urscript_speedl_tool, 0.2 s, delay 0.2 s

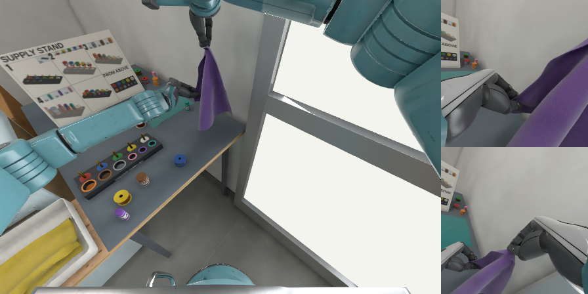R -47 166 500, -4 95 30, 5 -30 95, 0, tips 11 50 121, 18 47 123, 2 54 125. L -81 348 543, 80 45 40, 44 2 -90, 0, tips 14 -38 125, 20 -50 126, 5 -49 126. Base. Head 0 50. Camera 518, 0 77 64, 100 0 0

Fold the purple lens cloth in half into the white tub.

speedl(in_tool([0.002, -0.027, -0.002, 0.04, 0.01, 0.04]), a=5) # right
rq_move(255) # right
set_thumb([0.000, 0.000, 0.000]) # right
set_index([0.000, 0.000, 0.000]) # right
set_middle([0.000, 0.000, 0.000]) # right
speedl(in_tool([-0.028, 0.015, -0.104, 0.06, -0.38, 0.10]), a=5) # left
rq_move(255) # left
set_thumb([0.000, 0.000, 0.000]) # left
set_index([0.000, 0.000, 0.000]) # left
set_middle([0.000, 0.000, 0.000]) # left
set_base([0.000, 0.000, 0.00])
set_head([0.00, 0.00])
